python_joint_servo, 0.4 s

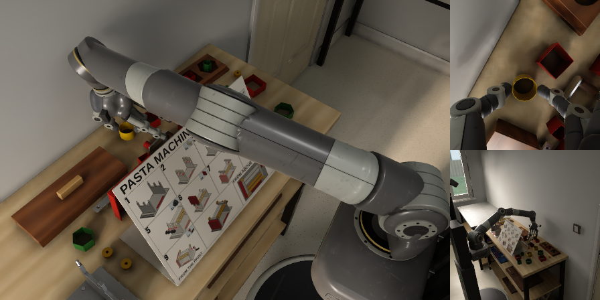R joints -22 68 -44 54 8 83 122, 783 -7 39, -2 -18 -98, -92 -38 9, 43, tips 0 -35 176, 30 125 157, 0 32 178, -30 123 158. Torso joints 753. Base. Camera 199 518 915, 27 -55 -79, -86 -50 5
arm.servo_j([-0.384, 1.183, -0.772, 0.948, 0.141, 1.453, 2.130])
arm.gripper.move(0.043)
arm.move_thumb(0.000, -0.035, 0.176)
arm.move_index(0.030, 0.125, 0.157)
arm.move_middle(0.000, 0.032, 0.178)
arm.move_ring(-0.030, 0.123, 0.158)
torso.move(0.753)
base.move(0.000, 0.000, 0.000)

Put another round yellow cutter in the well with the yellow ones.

arm.servo_j([-0.385, 1.163, -0.778, 0.943, 0.122, 1.482, 2.118])
arm.gripper.move(0.028)
arm.move_thumb(0.000, -0.034, 0.176)
arm.move_index(0.030, 0.118, 0.163)
arm.move_middle(0.000, 0.028, 0.177)
arm.move_ring(-0.030, 0.121, 0.160)
base.move(0.000, 0.000, -0.001)
